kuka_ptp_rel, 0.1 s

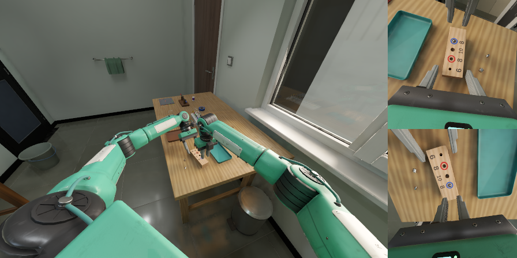R joints 77 -19 -80 53 -109 94 12, 574 246 77, -1 0 -100, 85 -52 0, 20. L joints 56 47 -55 67 106 -99 -101, 617 345 31, -31 -59 -75, -89 46 0, 62. Torso joints 591. Camera 131 49 598, 69 42 -59, 52 -86 0

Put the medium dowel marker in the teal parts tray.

R: PTP_REL {A1 -0.16, A2 -0.05, A3 -0.14, A4 -0.14, A5 -0.08, A6 -0.19, A7 -0.06}
L: PTP_REL {A1 -0.26, A2 -0.03, A3 0.00, A4 0.18, A5 -0.08, A6 0.26, A7 0.02}
